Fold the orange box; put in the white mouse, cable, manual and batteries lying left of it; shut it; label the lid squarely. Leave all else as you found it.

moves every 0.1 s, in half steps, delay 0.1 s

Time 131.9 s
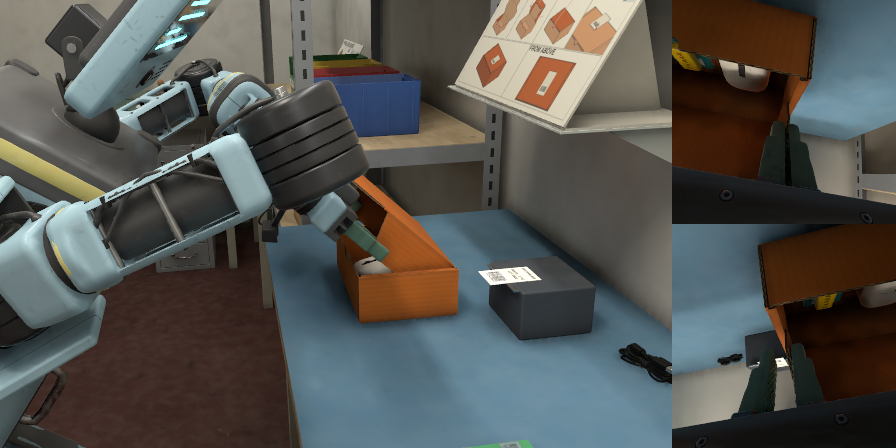C519 R514591477571570509486502599026e490532400 L506590533572569510488498599002e431544596

R498498501
R484486499
R470472497e496492498
R462462496e499498496
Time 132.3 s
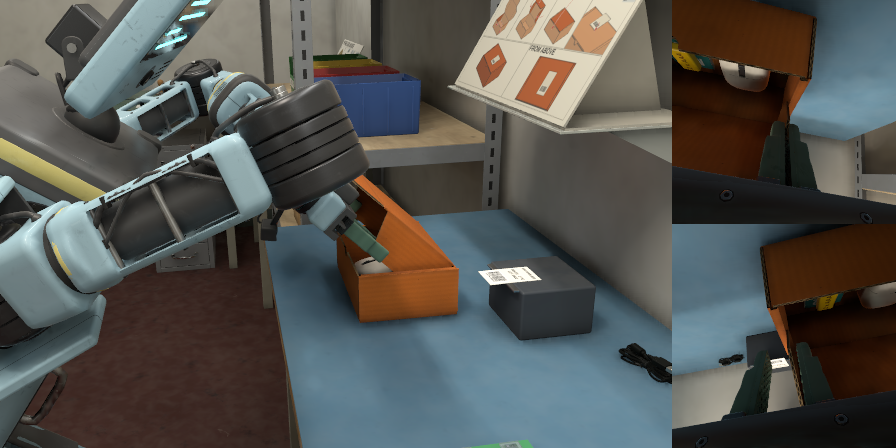C519 R512589477571570509486502599026e489531400 L506590533572569509488499599002e431544596

R463462488
R479468453
R495474424498496501497
R507478434490478507500e492526403 L500504500
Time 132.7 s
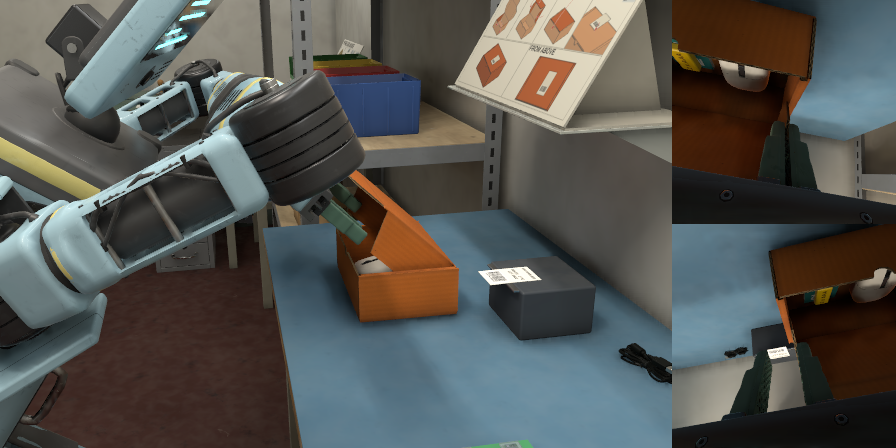C519 R506581470571570509486502599026e487530390 L506590533572569509488499599002e431544596

R512476466482460516500e491528419
R516474485479450521500e487520440
R515470493477446523497e487510457
R515470496476446521500e492504476
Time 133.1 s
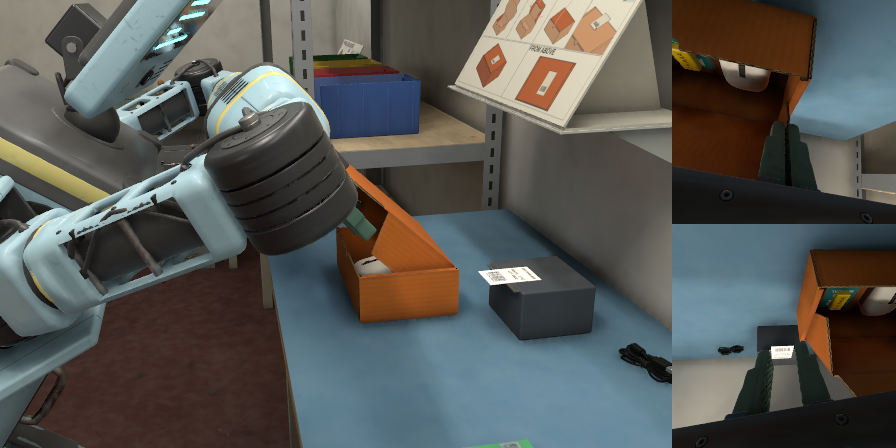C519 R508576462557580519456510589020e485535376 L506590533572569510488498599002e431544596

R514470499476446521494
R510470507477446523500
R505470519477446523494
R499470531476444521500
